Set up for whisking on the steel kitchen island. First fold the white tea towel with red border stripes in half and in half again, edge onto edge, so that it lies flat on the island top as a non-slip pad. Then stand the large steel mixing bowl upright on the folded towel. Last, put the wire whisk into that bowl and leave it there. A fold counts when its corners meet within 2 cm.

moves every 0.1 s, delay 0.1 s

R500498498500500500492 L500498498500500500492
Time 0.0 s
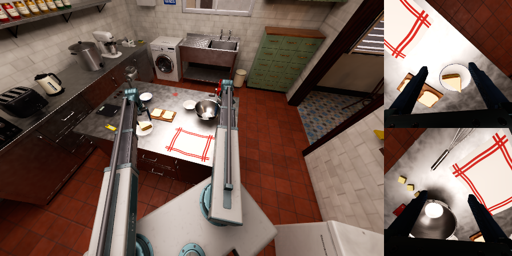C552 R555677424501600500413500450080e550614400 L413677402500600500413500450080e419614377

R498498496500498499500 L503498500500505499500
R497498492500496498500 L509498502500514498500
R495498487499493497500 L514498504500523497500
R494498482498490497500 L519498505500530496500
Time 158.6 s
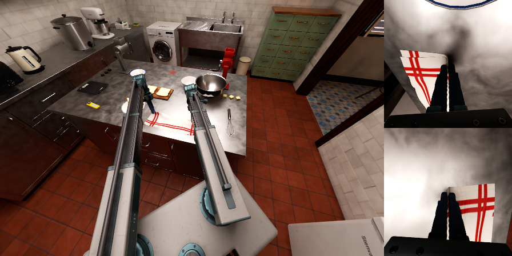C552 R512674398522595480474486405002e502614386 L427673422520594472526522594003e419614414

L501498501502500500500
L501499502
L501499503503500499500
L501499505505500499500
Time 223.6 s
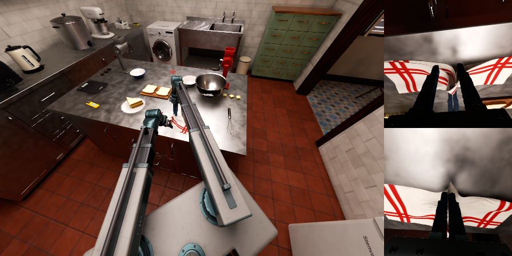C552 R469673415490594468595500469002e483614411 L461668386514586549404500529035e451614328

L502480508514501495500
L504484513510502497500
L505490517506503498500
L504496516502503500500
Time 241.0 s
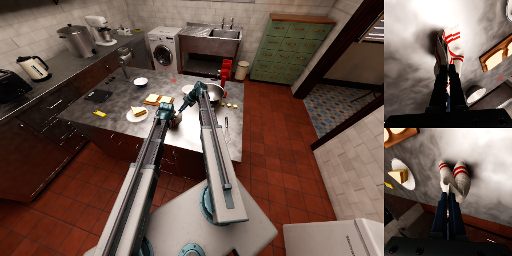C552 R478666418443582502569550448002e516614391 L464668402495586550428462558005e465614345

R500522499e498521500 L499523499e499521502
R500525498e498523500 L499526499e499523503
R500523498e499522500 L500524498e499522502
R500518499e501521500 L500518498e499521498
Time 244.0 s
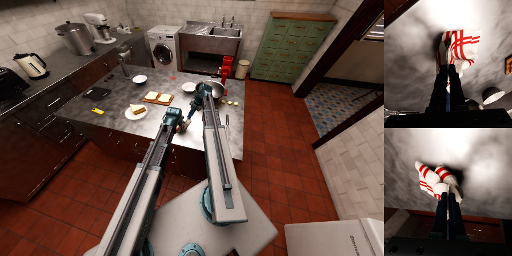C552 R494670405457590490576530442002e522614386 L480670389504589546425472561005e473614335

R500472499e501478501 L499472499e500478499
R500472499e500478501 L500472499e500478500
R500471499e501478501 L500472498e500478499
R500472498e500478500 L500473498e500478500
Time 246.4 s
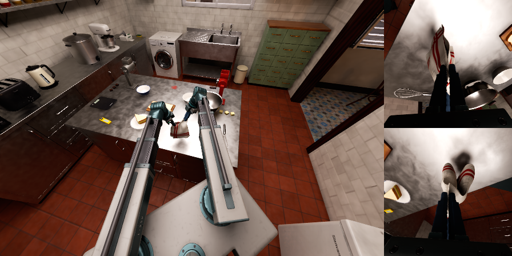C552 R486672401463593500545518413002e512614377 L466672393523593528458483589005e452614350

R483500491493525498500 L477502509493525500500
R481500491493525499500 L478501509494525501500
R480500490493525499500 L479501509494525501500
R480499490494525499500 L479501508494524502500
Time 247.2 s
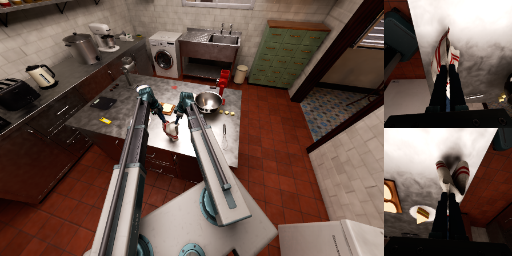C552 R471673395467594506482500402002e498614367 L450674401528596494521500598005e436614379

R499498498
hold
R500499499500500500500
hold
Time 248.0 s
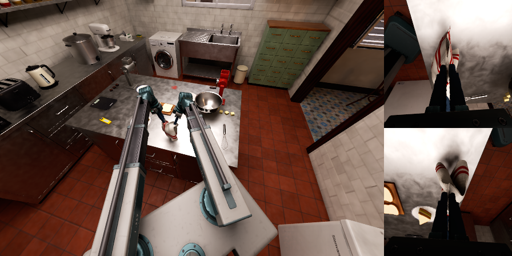C552 R471673395467594506481499402002e498614367 L450674401527596494523500597005e436614380

hold
hold
hold
hold
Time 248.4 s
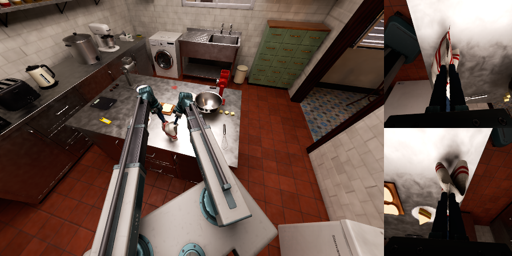C552 R471673395467594506481499402002e498614367 L450674401527596494523500597005e436614380

hold
hold
hold
L500499499500500500530
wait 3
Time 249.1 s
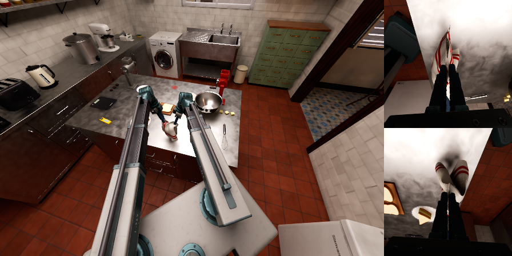C552 R471673395467594506481499402002e498614367 L450674401527596493523500597007e436614380

hold
hold
hold
hold
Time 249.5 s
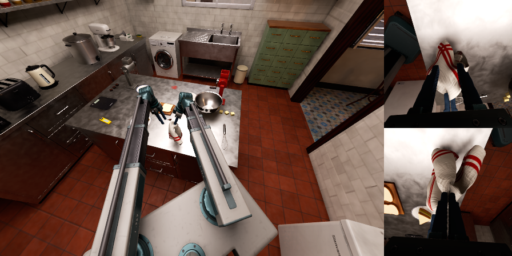C552 R471673395467594506481499402002e498614367 L450674401527596493523500597035e436614380

hold
hold
hold
hold
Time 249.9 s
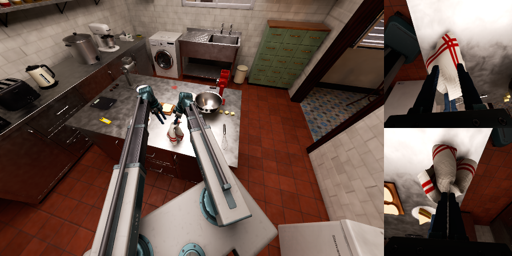C552 R471673395467594506481499402002e498614367 L450674401527596493523500597035e436614380

hold
hold
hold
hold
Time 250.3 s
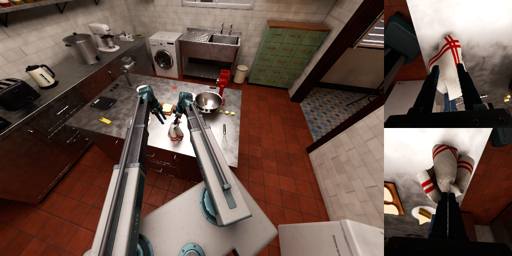C552 R471673395467594506481499402002e498614367 L450674401527596493523500597035e436614380

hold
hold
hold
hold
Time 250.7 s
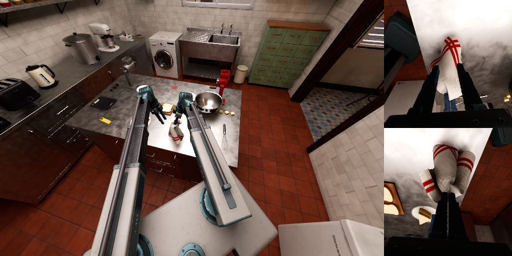C552 R471673395467594506481499402002e498614367 L450674401527596493523500597035e436614380

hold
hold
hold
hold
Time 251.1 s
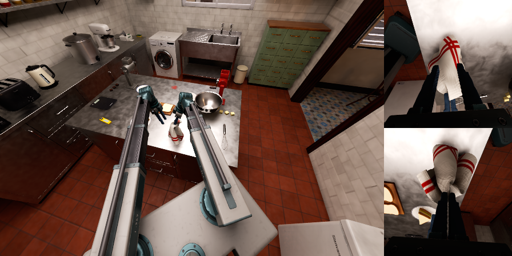C552 R471673395467594506481499402002e498614367 L450674401527596493523500597035e436614380

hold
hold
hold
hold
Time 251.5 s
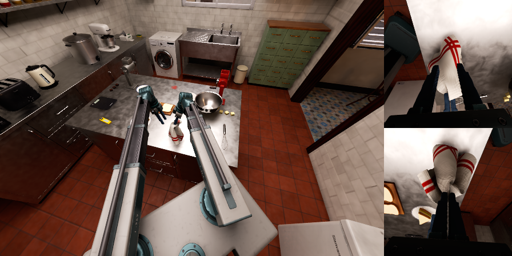C552 R471673395467594506481499402002e498614367 L450674401527596493523500597035e436614380

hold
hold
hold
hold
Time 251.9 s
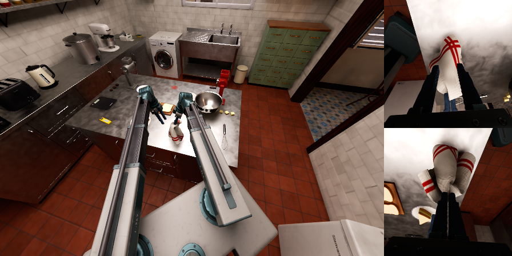C552 R471673395467594506481499402002e498614367 L450674401527596493523500597035e436614380

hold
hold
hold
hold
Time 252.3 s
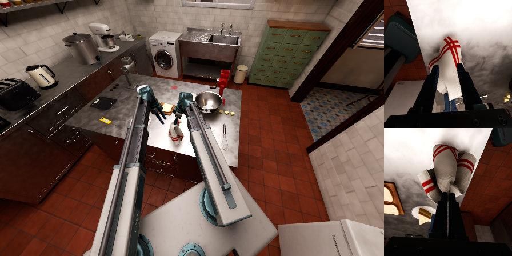C552 R471673395467594506481499402002e498614367 L450674401527596493523500597035e436614380

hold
R500499499503494498500 L494497498500502499516
R499499499506487497500 L487497498500504498500
R498499498507480497500 L482496497499505497500
R497499498509476497500 L480496497499505497500
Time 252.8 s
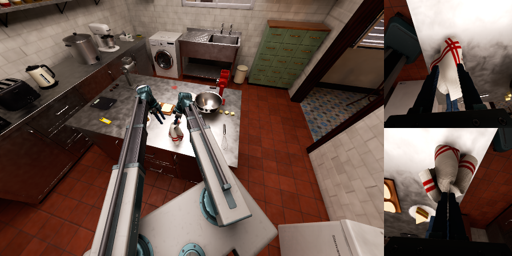C552 R470673395469595507494505400002e497614367 L446674401529595492526500596048e431614381

R496499498510474498500 L479496498499506497500
R495498496510474499500 L480496497499506497500
R494497496510474500500 L481496497499506497500
R493496496510474501500 L483495497499506497500
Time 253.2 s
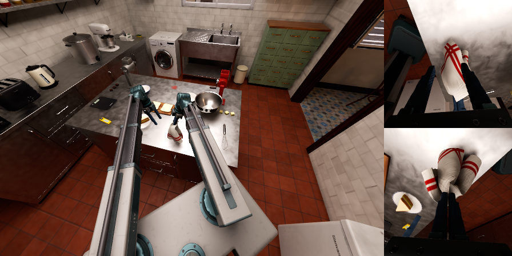C552 R469673394468595508532518407002e496614365 L437673400533594488534500594051e421614383

R492495496510474502500 L484495498499506497500
R491495496510474503500 L486495498499507497500
R490494495509474504500 L488495498499507497500
R488493495509474505500 L488495498498506497500
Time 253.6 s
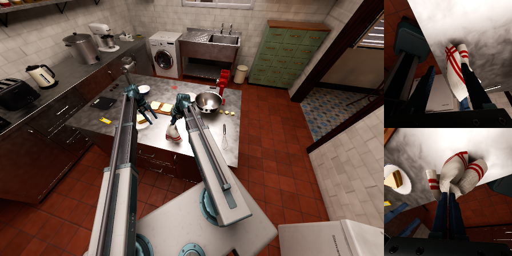C552 R465672393462592508564532430002e496614364 L431672399536592483544500590051e414614386

R487492495509474506500 L490495499498506497500
R486491494508473507500 L491495499499506497500
R484491493507473507500 L493495498499506497500
R483490493506474508500 L494495498498506497500
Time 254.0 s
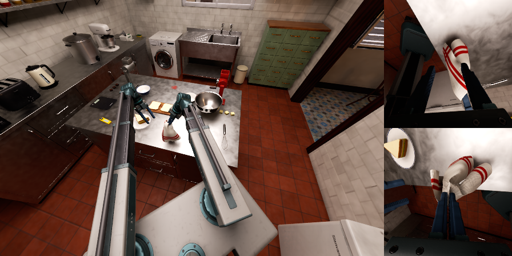C552 R459669391452588502582545464002e496614367 L427670399538590477551500586051e409614389

R481489493505474509500 L496495498498506498500
R481488493504475509500 L497495499498506498500
R485490493503481507500 L499495499498505498500
R491493495502488505500 L499496499499503499500
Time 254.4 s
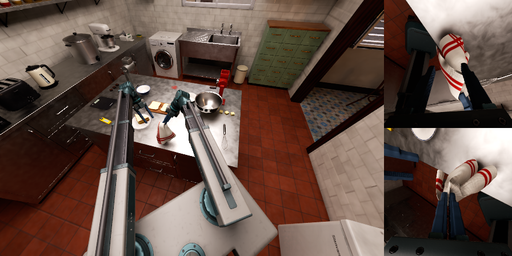C552 R451665389444582488583556498002e493614372 L425669399539587471559500581051e408614393

R496495497501494503500
hold
R500498499
R500499499500500500500
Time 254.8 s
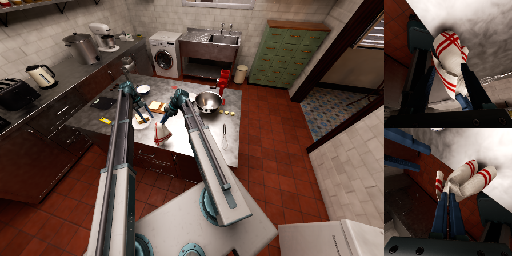C552 R449664388442580484580559505002e493614374 L425669399539587470560500580051e407614393

hold
hold
hold
hold
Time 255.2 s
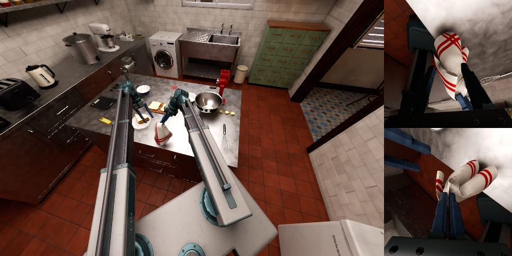C552 R449664388442580484581559505002e493614374 L425669399539587470560500580051e407614393

hold
hold
hold
hold
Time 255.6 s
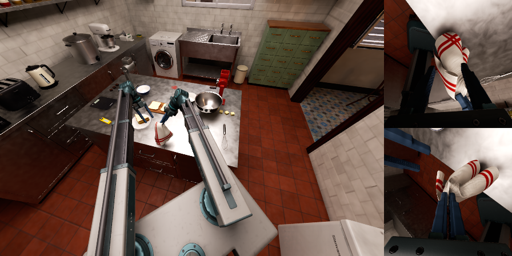C552 R449664388442580484581559505002e493614374 L425669399539587470560500580051e407614393

hold
hold
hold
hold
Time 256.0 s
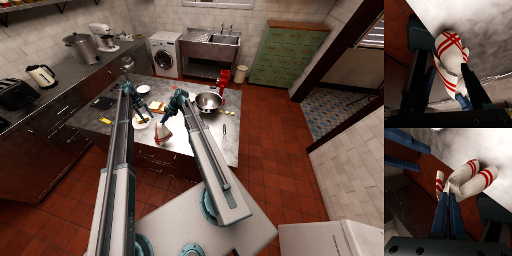C552 R449664388442580484581559505002e493614374 L425669399539587470560500580051e407614393

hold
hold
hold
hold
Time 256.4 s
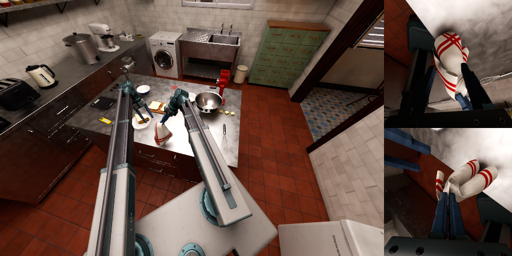C552 R449664388442580484581559505002e493614374 L425669399539587470560500580051e407614393

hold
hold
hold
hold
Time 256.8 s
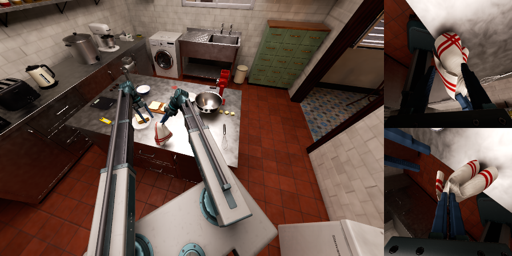C552 R449664388442580484581559505002e493614374 L425669399539587470560500580051e407614393

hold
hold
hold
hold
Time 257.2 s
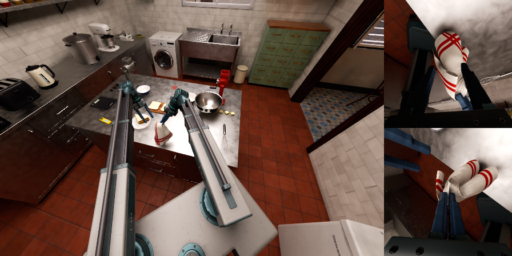C552 R449664388442580484581559505002e493614374 L425669399539587470560500580051e407614393

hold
L506499500501503500492
L512499501501505500500
L517499498501507501500
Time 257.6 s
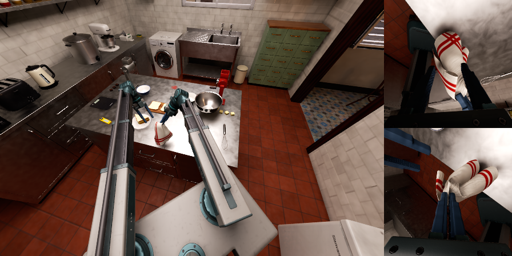C552 R449664388442580484581559505002e493614374 L427669399538587470562500578051e410614394

L520500493501508501500
L520500487501508501500
L517499484501507501500
L513499485501505500500
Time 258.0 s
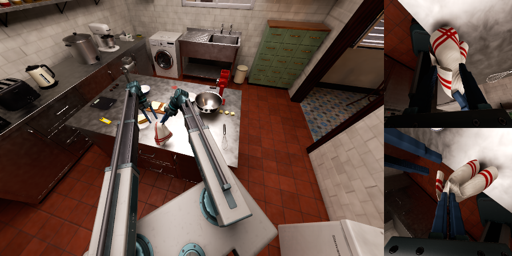C552 R449664388442580484581559505002e493614374 L434669396533588467571500571043e420614392

L508499488501503500500
L504498493
hold
hold
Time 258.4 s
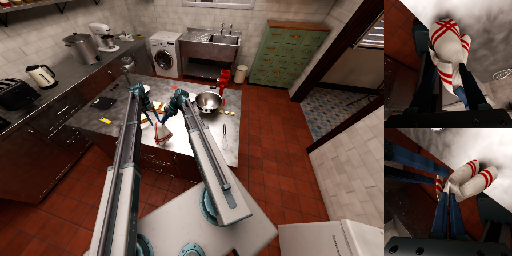C552 R449664388442580484581559505002e493614374 L438670393532588466574500568043e423614389

L500498499
L500498499500500500460
L500498499500500500460
L500498499500500500460
hold
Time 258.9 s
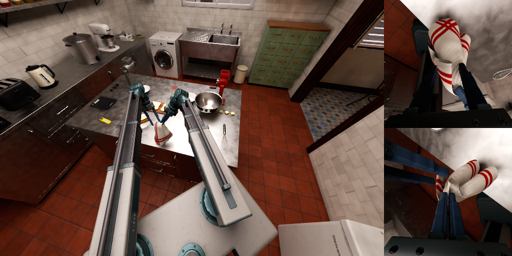C552 R449664388442580484581559505002e493614374 L438670393532588466574500568028e423614389

L500498498500500500473
hold
hold
hold
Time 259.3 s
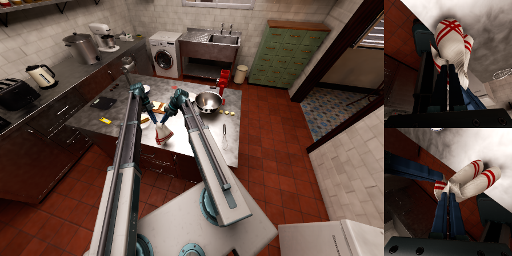C552 R449664388442580484581559505002e493614374 L438670392532588466574500568003e423614389

hold
hold
hold
hold
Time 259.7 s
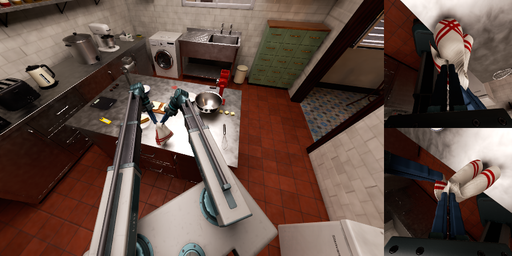C552 R449664388442580484581559505002e493614374 L438670392532588466574500568003e423614389

hold
hold
hold
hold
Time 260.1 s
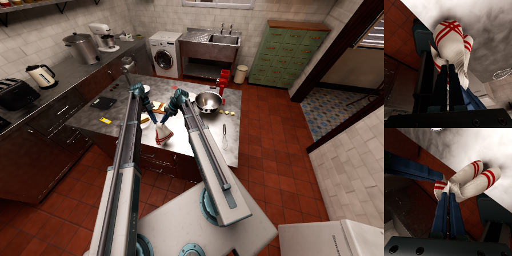C552 R449664388442580484581559505002e493614374 L438670392532588466574500568003e423614389

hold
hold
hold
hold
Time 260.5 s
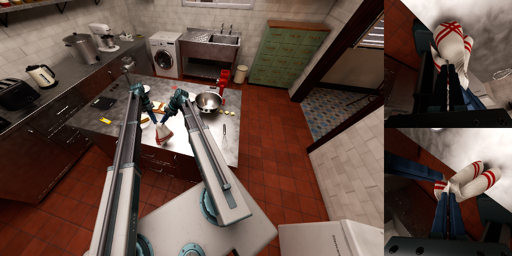C552 R449664388442580484581559505002e493614374 L438670392532588466574500568003e423614389

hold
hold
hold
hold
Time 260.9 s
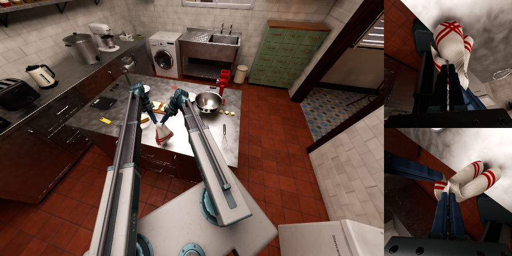C552 R449664388442580484581559505002e493614374 L438670392532588466574500568003e423614389

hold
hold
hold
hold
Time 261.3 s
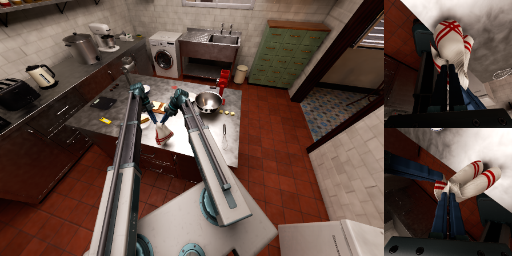C552 R449664388442580484581559505002e493614374 L438670392532588466574500568003e423614389

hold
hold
R500495498500500503500 L499500495501497501500
R500491498500500506500 L498501492502495503500
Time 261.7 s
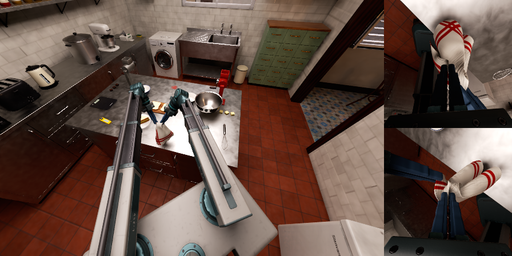C552 R449664388441579484580560505002e493614373 L437670392532589467572500569003e423614388

R501487498500500508500 L497502488503494503500
R500486498499500509500 L497502487503493503500
R500486499499500508500 L497502488503493503500
R500488499499500507500 L496502490502494503500
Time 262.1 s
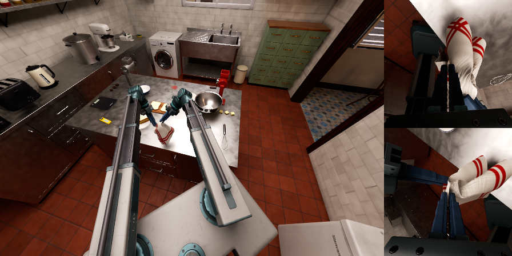C552 R449659388432572484572569505002e498614374 L437671387531591473565500576003e422614379

R500492498
R500496498500500502500 L498500497501499501500
hold
L498499499
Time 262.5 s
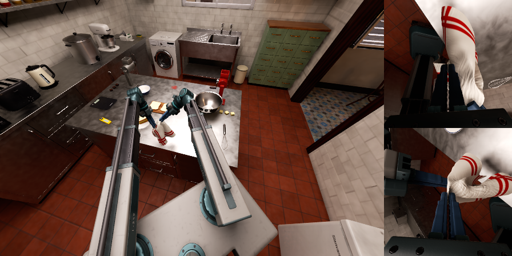C552 R449658388430569484570572504002e499614373 L436672386531592475563500578003e422614377

hold
R502498499
hold
hold
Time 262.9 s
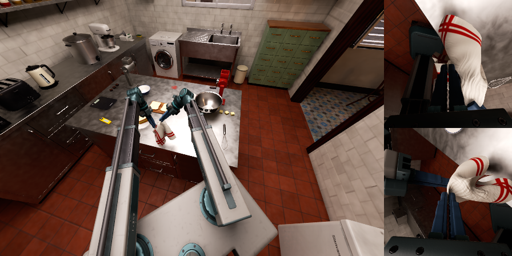C552 R449658388430569484570572504002e499614373 L436672386531592475563500578003e422614377

hold
hold
hold
hold
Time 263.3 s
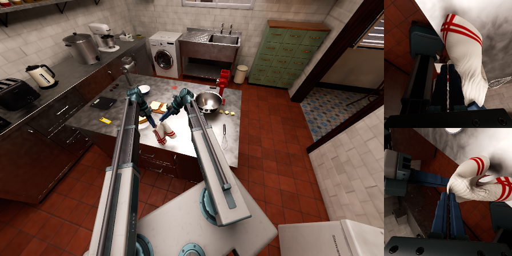C552 R449658388430569484570572504002e499614373 L436672386531592475563500578003e422614377

hold
hold
hold
hold
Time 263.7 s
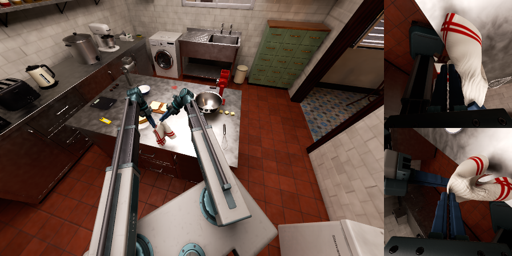C552 R449658388430569484570572504002e499614373 L436672386531592475563500578003e422614377

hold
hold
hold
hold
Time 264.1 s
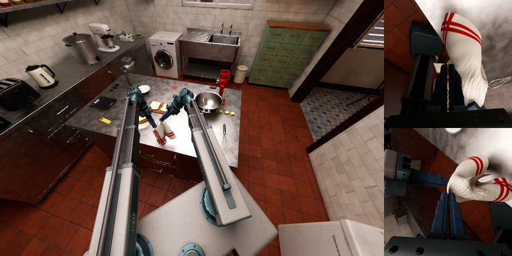C552 R449658388430569484570572504002e499614373 L436672386531592475563500578003e422614377

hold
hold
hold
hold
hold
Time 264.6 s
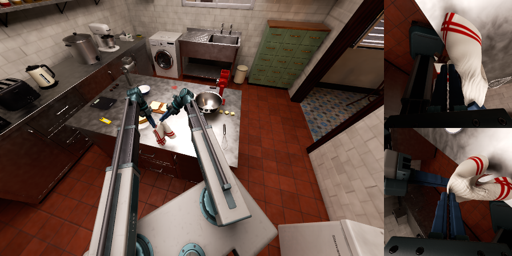C552 R449658388430569484570572504002e499614373 L436672386531592475563500578003e422614377

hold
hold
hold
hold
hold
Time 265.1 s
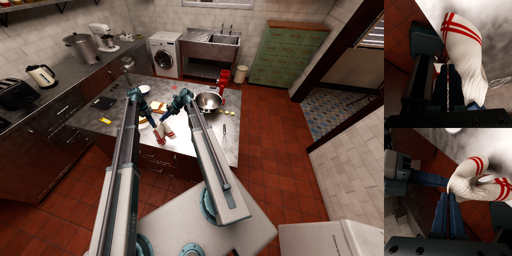C552 R449658388430569484570572504002e499614373 L436672386531592475563500578003e422614377

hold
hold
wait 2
R503502495499505498500 L495499495500499502500
R504507490499511494500 L491499490499497502500
